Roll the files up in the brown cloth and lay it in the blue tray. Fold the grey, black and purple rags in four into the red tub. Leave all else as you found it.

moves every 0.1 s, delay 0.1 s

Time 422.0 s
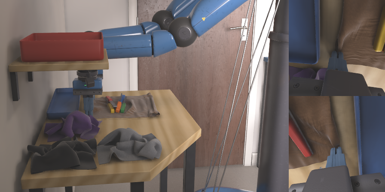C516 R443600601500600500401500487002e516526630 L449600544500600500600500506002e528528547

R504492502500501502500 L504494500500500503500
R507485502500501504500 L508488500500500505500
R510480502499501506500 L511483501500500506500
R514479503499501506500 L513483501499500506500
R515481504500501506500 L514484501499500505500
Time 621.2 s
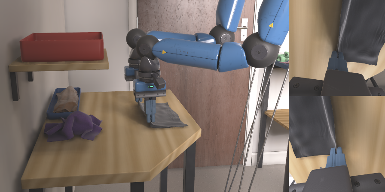C516 R489596578503600501401503484002e567537589 L499596520503600501599497516002e573535494

R481504498500500499510 L481504497500500499510
R488502499 L488503499
R492500499500500500524 L492500499500500500524
R493499499500500501500 L493499499500500502500
R493499499500500502513 L493498499499500503511
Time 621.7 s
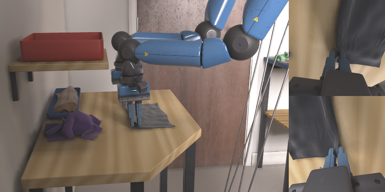C516 R479598576505600500401505484017e555534587 L489598519506600501598494516020e563530496

R494497499500500504500 L494497499499500503500
R496495499499500504500 L495495500500500504500
R498496500499500503500 L498496500
hold
hold
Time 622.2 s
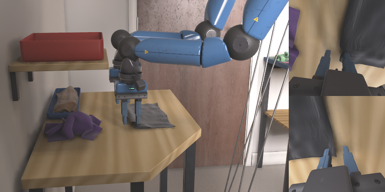C516 R476597576500600499401500484030e556534587 L486596518500600500599500516031e563531496

hold
R504495500499503500504 L498495502500503501503
R510490500497506501510 L496490504500507501509
R515485500495510502500 L495484506501510502500
R519482500494513502513 L494482508501513502510
